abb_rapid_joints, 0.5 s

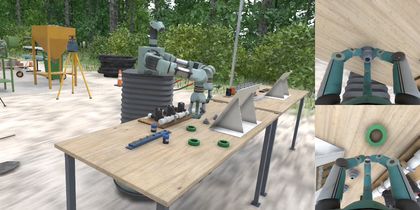R joints 97 81 -110 90 -117 92 13, 402 -569 73, 1 0 -100, -85 53 -1, 12, tips 0 -15 146, 13 8 146, -10 6 145. L joints 77 14 -86 92 -139 111 -16, 488 9 55, 0 0 -100, 54 -84 0, 31, tips 0 24 146, 20 -12 146, -20 -12 146. Torso joints 349. Base. Camera 352 -2026 484, -13 96 -24, 99 14 6
T_ROB_R: MoveAbsJ [97.3,81.4,-109.9,89.8,-116.5,91.6,12.7], vmax, fine, tool0;
T_ROB_R: g_MoveTo 12.1;
T_ROB_R: Set_thumb [0.0,-14.5,145.9];
T_ROB_R: Set_index [13.3,7.9,145.6];
T_ROB_R: Set_middle [-10.4,6.1,145.0];
T_ROB_L: MoveAbsJ [77.1,14.0,-86.0,91.9,-138.8,111.1,-16.0], vmax, fine, tool0;
T_ROB_L: g_MoveTo 30.8;
T_ROB_L: Set_thumb [0.0,23.5,145.8];
T_ROB_L: Set_index [20.2,-12.0,145.7];
T_ROB_L: Set_middle [-20.0,-11.9,146.0];
Set_torso [349.0];
Set_base [0.0,0.0,0.0];

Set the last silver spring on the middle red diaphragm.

T_ROB_R: MoveAbsJ [103.2,96.2,-104.8,125.4,-127.0,108.7,26.4], vmax, fine, tool0;
T_ROB_R: g_MoveTo 0.0;
T_ROB_R: Set_thumb [0.0,-3.9,140.4];
T_ROB_R: Set_index [0.1,-2.2,137.4];
T_ROB_R: Set_middle [1.6,-1.0,138.0];
T_ROB_L: MoveAbsJ [87.8,14.0,-81.9,93.3,-133.2,120.7,-19.5], vmax, fine, tool0;
T_ROB_L: g_MoveTo 12.5;
T_ROB_L: Set_thumb [0.0,14.9,142.8];
T_ROB_L: Set_index [11.1,-5.4,141.9];
T_ROB_L: Set_middle [-9.3,-5.5,141.6];
